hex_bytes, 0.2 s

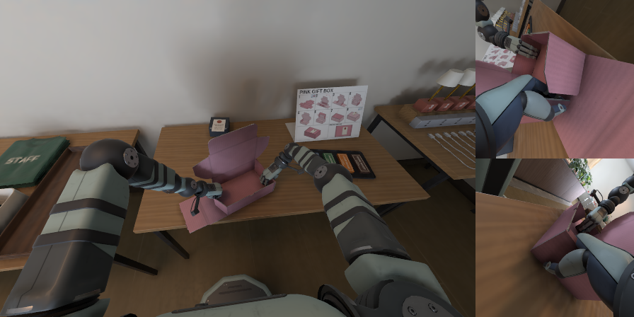R 149 699 440, -6 100 -2, -87 -7 -49, 5, tips 13 31 104, 17 48 105, 4 49 104, -10 49 102. L -101 695 368, -9 98 20, -94 -2 -35, 0, tips 12 -29 104, 17 -41 104, 5 -42 105, -11 -44 102. Base. Camera 1518, 0 76 65, 100 0 0

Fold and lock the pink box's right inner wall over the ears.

800800800800800800FFF8008008008008008008008008008008008007F88007DF800800800FFF7FA80F8037FF7F28008027F28018017F2800800800800
